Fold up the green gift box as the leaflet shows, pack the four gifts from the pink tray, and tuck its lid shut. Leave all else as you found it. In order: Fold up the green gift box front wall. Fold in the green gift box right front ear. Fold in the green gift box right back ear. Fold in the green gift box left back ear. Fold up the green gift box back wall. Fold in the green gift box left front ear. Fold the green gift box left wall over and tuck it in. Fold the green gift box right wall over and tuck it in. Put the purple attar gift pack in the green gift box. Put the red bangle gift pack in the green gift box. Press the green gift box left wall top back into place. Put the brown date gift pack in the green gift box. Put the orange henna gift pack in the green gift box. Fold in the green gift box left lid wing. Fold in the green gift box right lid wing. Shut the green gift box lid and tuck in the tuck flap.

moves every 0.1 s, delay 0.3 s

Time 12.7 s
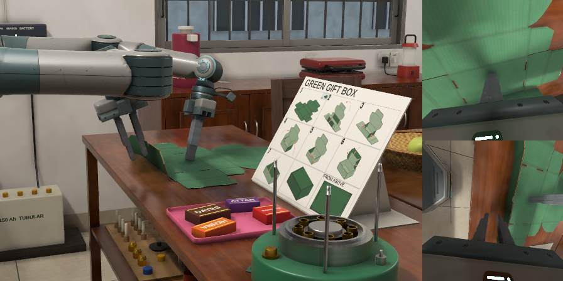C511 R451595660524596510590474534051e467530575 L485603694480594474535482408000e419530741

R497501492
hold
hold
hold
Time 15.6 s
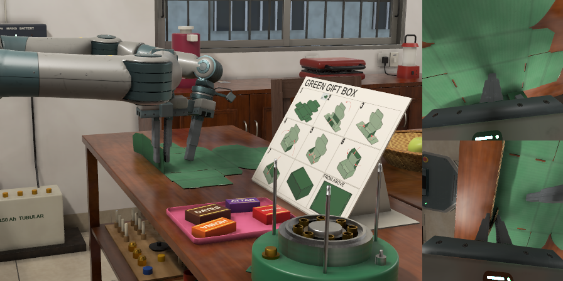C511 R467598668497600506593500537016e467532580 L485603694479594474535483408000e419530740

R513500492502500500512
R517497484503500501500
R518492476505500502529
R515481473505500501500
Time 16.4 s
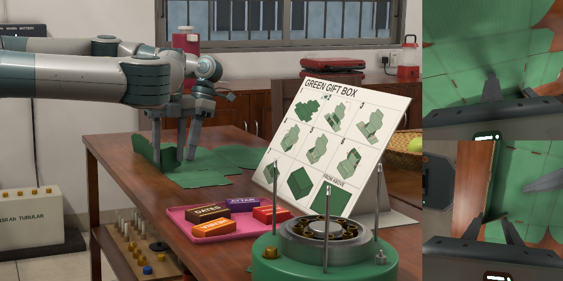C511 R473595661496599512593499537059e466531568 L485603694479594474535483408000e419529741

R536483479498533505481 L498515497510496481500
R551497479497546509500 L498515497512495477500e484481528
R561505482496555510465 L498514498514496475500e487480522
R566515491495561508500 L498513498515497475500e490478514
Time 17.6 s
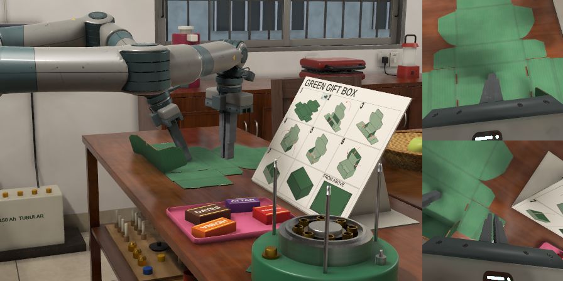C511 R515593651498600504557504418000e467527581 L484603694547587515537497407000e413512750

hold
hold
hold
hold
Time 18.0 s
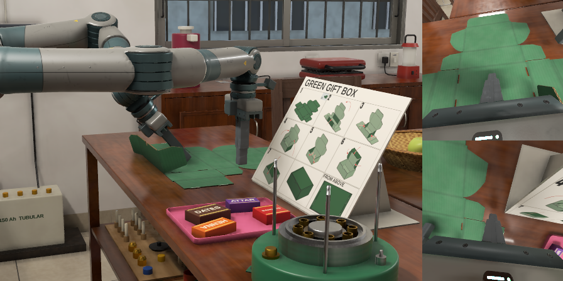C511 R521596653499600500538500407000e467528588 L484602693561575525538500407000e415514747

R498505502500501499500
R496510504
R494518505500502499500
R493522506500503500500
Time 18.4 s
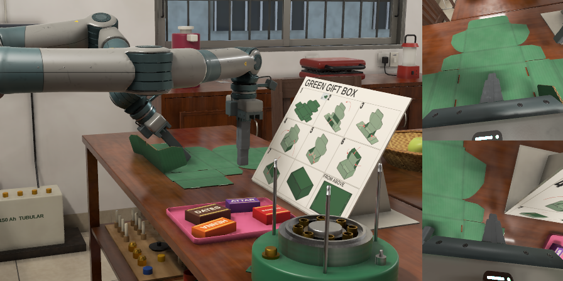C511 R521596653500600500537500407000e467528588 L484602693561575525538501407000e415514747

R495522505
R496519504
R497512505
R497506507
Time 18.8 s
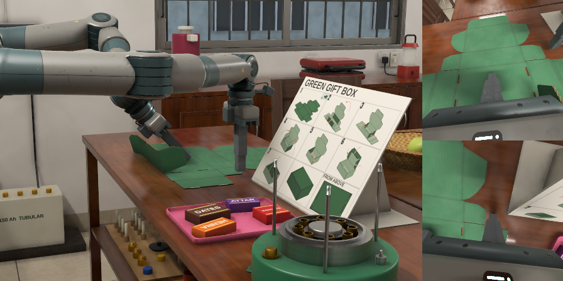C511 R519602655500600500535500406000e467531588 L484602693561575525538501407000e415514747

R496503509
R496502510
R496499509502500500500
R497495507505500501500
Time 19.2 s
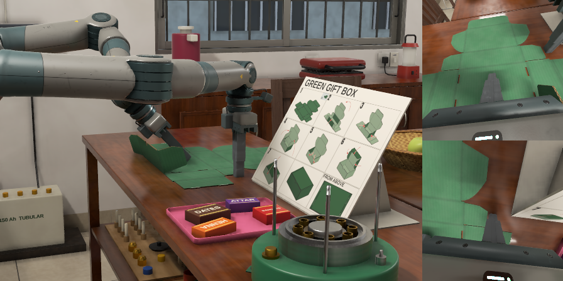C511 R519605656500600500534499406000e467533589 L484602693561575526538501407000e415514747

R498491506511500504500
R497486506516499506500
R497483508520499507500e500506475
R496482510522500508500e499508474
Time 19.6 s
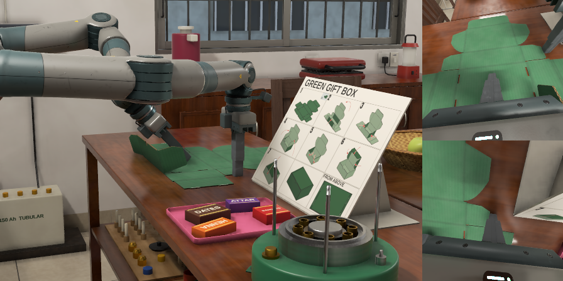C511 R518604657498600505534505406000e467533588 L484602693561575526538501407000e415514747

R493482519523500508500e499509480
R489481529523500508500
R484481542523499508500
R480484552522499508500
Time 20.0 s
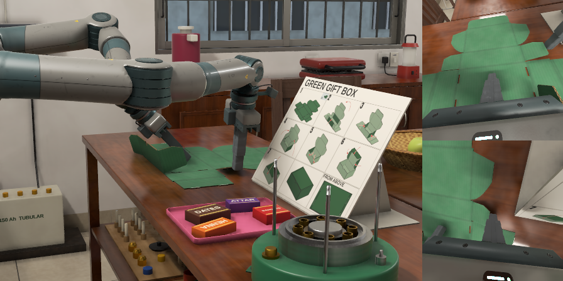C511 R518599658492597524533525409000e467535579 L484602693561575526538501407000e415514747

R481489552521500508500
R482497550520500507500
R483511546517500506500
R485521539513500505500e496528516
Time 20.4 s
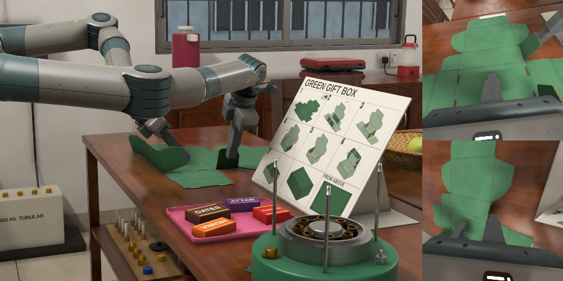C511 R513594673483587546530549418000e466540579 L484602693561575525538501407000e415514747

R490525528508500503500e495523513
R493523518505500502500e496517510
R496516509
R499508503
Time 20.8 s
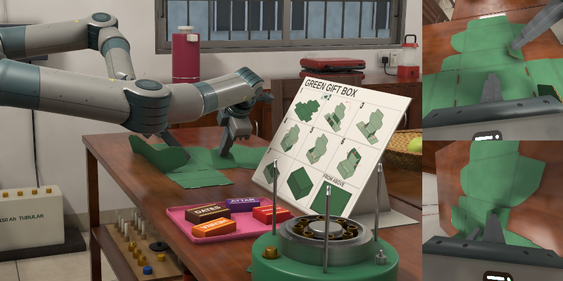C511 R508598686479578559527563427000e465548583 L484602693561575525538501407000e415514747

R500498499
R502491495499500500500 L498512498
R505481486497500499500 L498507498
R509473475494500497500 L498501500498501503500
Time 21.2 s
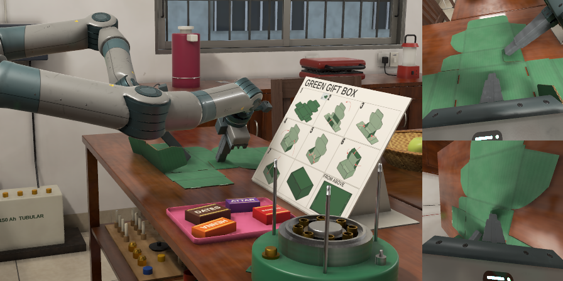C511 R507601688478577560527564428000e464550584 L484602693561575525538501407000e415514747

R513475463489501496500 L499496511497501506500
R514479457485501493500 L499491525496501510500
R508477461482503487500 L500488548494501515500e473484539
R498472472481506480500 L501486564492501519500e467481544
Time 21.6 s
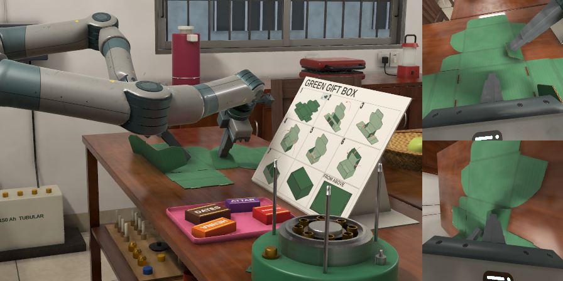C511 R510595681480580556528560425000e465545581 L484602693559577524537500407000e415513748

R484472487483508473500e501459475 L501488573490502522500
R473477500486508469500 L501489574490502523500
R463487512488508465500 L501491574490501524500
R454497522490508463500 L501493573490501525500
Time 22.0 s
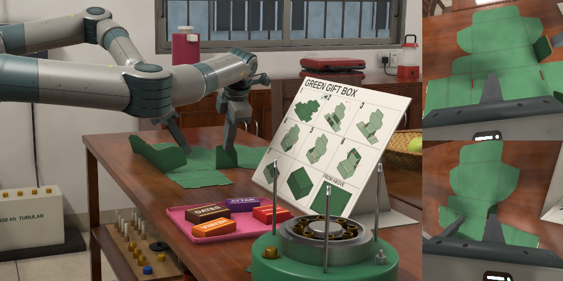C511 R511587671499592540532538413000e466533573 L485599711544588518536501407000e405507760

R451511534493506464500 L499495568490501525500
R454526544496504470500 L498496559491501523500
R461534548498502476500 L498497545493501518500
R467538547498501482500e497527566 L499498530495500512500
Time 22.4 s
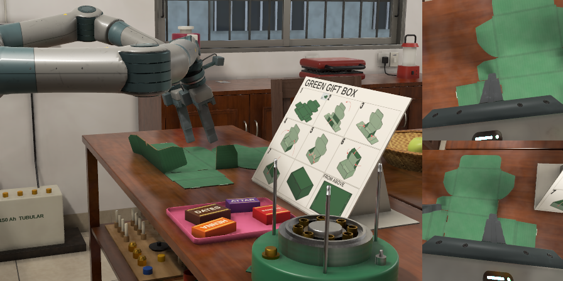C511 R498586676538589526534512407000e466525574 L485597735518598508535501406000e400509768

R475535536499500487500e495525554 L498498518497500507500
R483531523499500492500e495522537
R491526511e497518518 L498499503
R496522504 Le504500495
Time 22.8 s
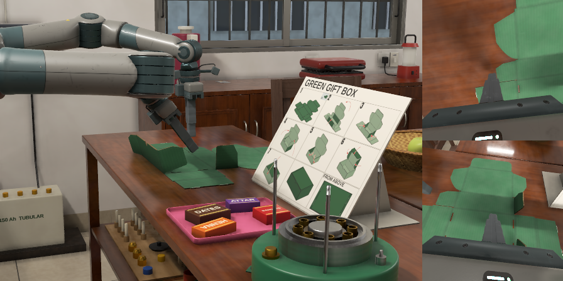C511 R487598692559578522534501406000e466532594 L485596748501600500534499406000e402514766

R499516501
hold
hold
hold
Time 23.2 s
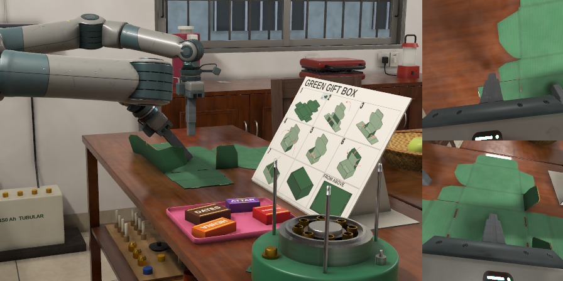C511 R485602694562575522534500406000e466536599 L485596748500600500534500406000e402513766

hold
hold
hold
hold
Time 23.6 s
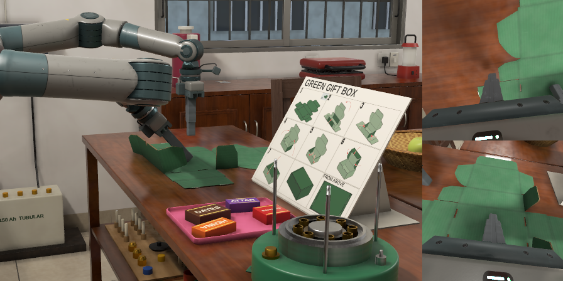C511 R485602694562575522534500406000e465536599 L485596748500600500534500406000e403513765

L500500501
hold
R499514500
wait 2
L500504499
L500510498
L500518497500499501500
L501524496
L501523496
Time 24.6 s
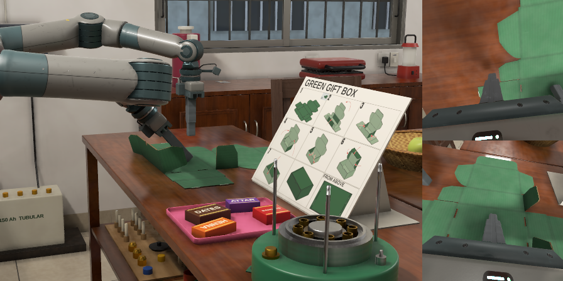C511 R485602694562575522534500406000e465536599 L485598748500600500534500406000e403514765

L501519497
L501512496
L502506494
L503502491
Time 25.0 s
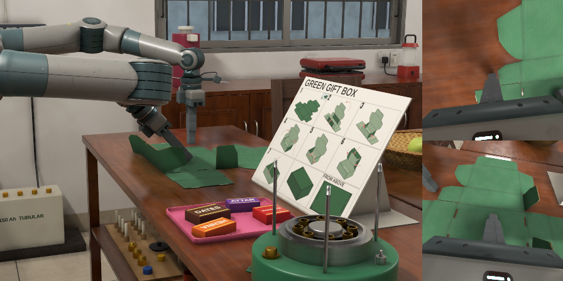C511 R485602694562575522534500406000e465536599 L485604747499600500535500406000e404518764

L504502489
L504498490498500499500
L503495493496500498500
L503490493490500496500
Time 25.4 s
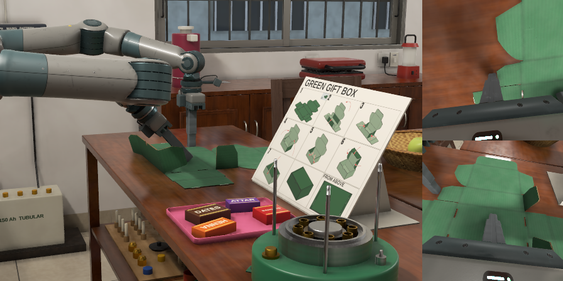C511 R485602694562575522534499406000e465536599 L485605745500600500536501407000e405519763

L503486493484501494500
L503483491480500492500
L504482488478500491500e481509523
L507482480477500491500
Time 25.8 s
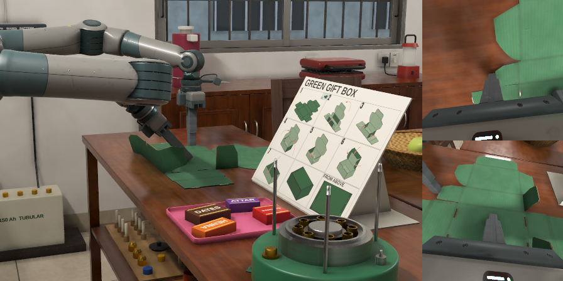C511 R485602694562575522534499406000e465536599 L486602745503600491535490407000e403519766

L511481470477500491500
L516481458477501491500
L520484448478501492500
L520489449479500492500e503521497
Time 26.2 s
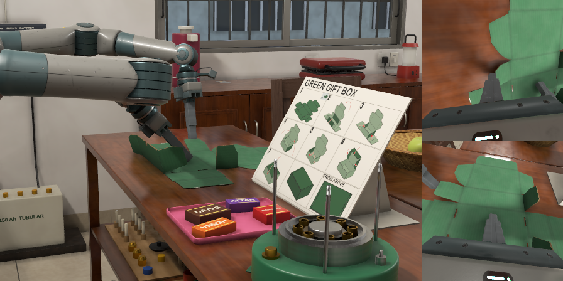C511 R485602694563575521534499406000e465536599 L488596740512594467534465412000e396522774

R499514499 L520497450480499492500e507525494
L518511454483500493500e508529491
L515522461487500495500
L511526472492500497500
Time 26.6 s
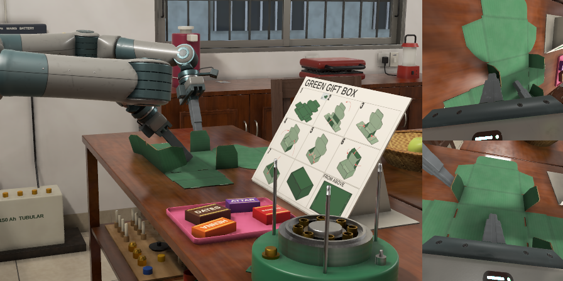C511 R485602694562575522534500406000e465536599 L493593725519584450530446421000e397528773

L506523482
L503515490
hold
L500499500
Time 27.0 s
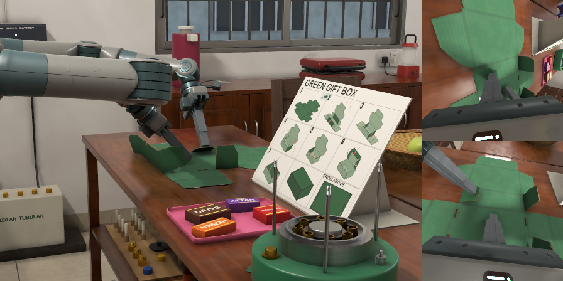C511 R485602694562575522534500406000e465536599 L497600715522577440527436428000e399537770

L499492504
L495482513502500501500
L491473523506500502500
L487474534510500504500
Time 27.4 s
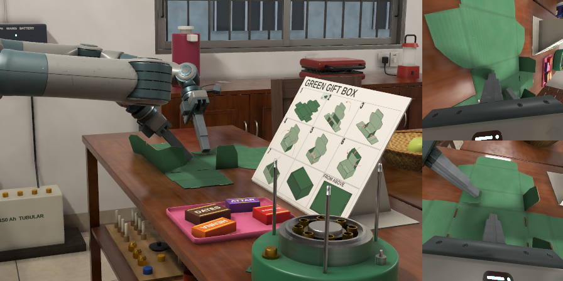C511 R485602694562575522534499406000e465536599 L497601714522577440527436428000e399538770

L486482540514500506500e497470505
L495495543519500508500e510472490
L508505540523500509500e526476472
L522512534526500510500e543482450
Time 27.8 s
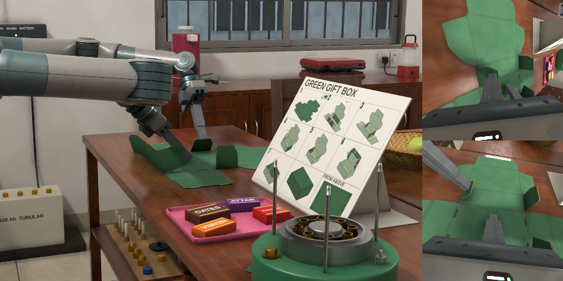C511 R485602694562575522534500406000e465536599 L494593723520582447529443423000e397530773

L530513527527500510500e551489434
L528509511525500509500e549491430
L522504495521500508500
L509501486515500505500
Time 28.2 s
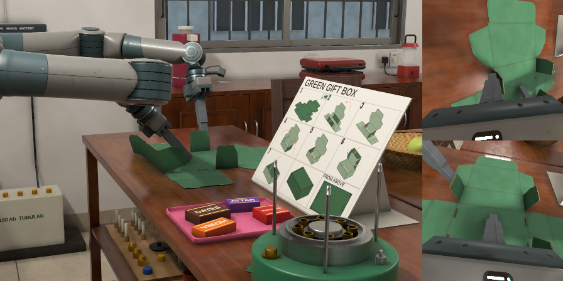C511 R485602694562575522534499406000e465536599 L498596735511595470534468411000e407524762

L498499484510500503500
L489493489
L485486491503500500500
L482481492502499496500
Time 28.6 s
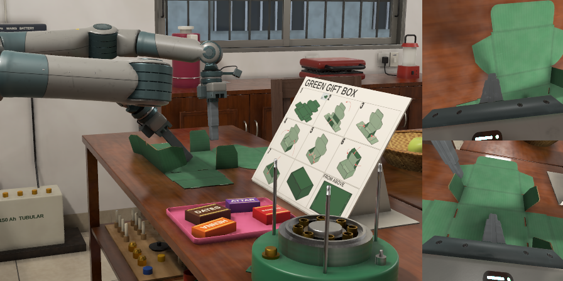C511 R485602694562575522534500406000e465536599 L503597733504599488535488407000e416521747

L477480491503499493500
L472481489504499490500
L468484488505499488500
L466490487505499486500
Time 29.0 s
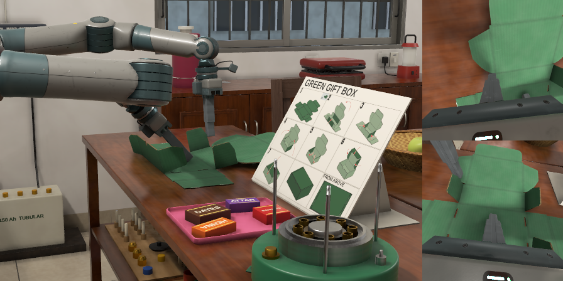C511 R485602694562575522534500406000e466536599 L499591730508599493536490407000e411514754

L465495486505499485500e468477531
L465502486504499486500e471481526
L466506486504499487500
L471511488503499491500
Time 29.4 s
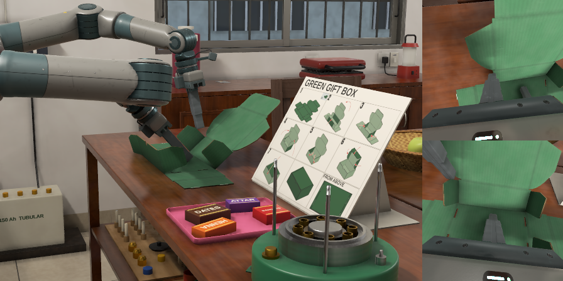C511 R485602694562575522534500406000e465536599 L490586727525597500536491407000e399504767

L478513491502500494500
L487512495
hold
L498509499
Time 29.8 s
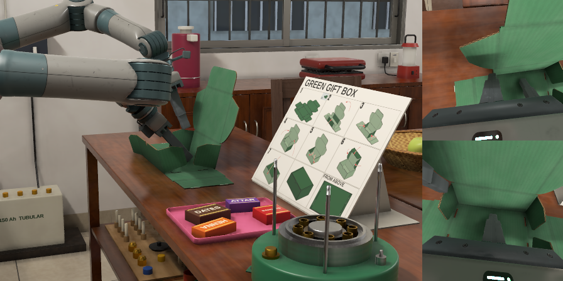C511 R485602694563575522534500406000e465536599 L480586723538592504535490407000e392500772

hold
hold
hold
L501507501
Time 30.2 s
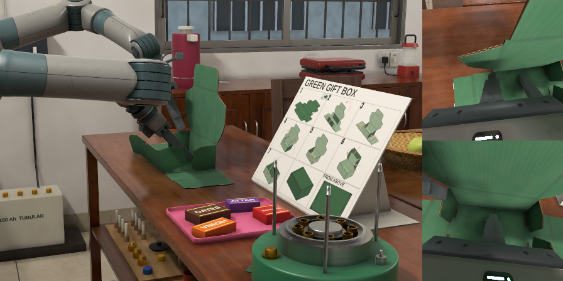C511 R485602694563575522534500406000e465536599 L479587723539592504535490407000e392500773

R499511499
R499507497
R500500489
R501491477
R501476465
R501457460499500502500e505470459
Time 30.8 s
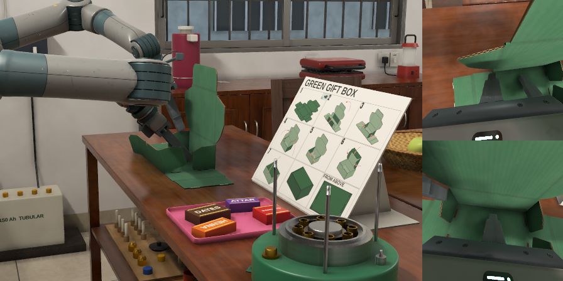C511 R485602694562575522534500406000e466536598 L479587722538592504535489407000e392500773

R500447457499499503518e503463456 Le503505499
R502448453499499503500e500463450
R505466452499499503526 L500508501
R507494456 L500508500
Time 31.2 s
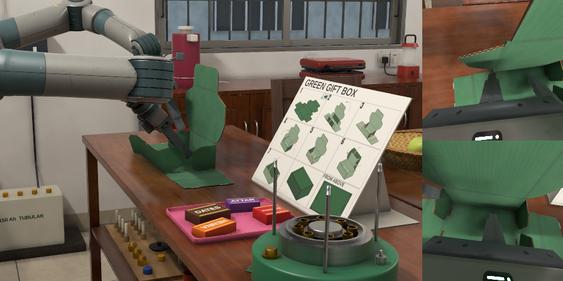C511 R486594684560577522534500406000e467529587 L479587723538592504535489407000e391500773

R506519468 L499509500
R504534481
R501536492500501500492
R499530497e500517499
